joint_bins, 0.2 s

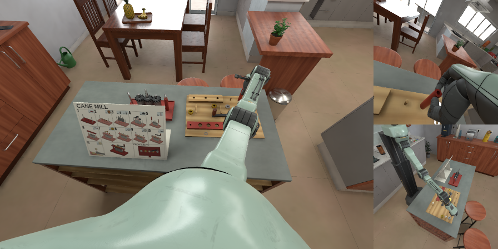R joints 17 58 33 7 -55 -5, 882 -205 92, 2 7 -100, 97 -23 0, 6, tips 22 37 128, 24 72 131, 8 52 83, -14 49 74. Torso joints 678. Base. Head 11 56. Camera 100 13 786, 55 11 -83, 19 -98 0

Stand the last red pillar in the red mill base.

128 128 128 128 128 128 0 128 128 128 128 128 128 128 128 126 128 129 127 128 128 128 128 128 128
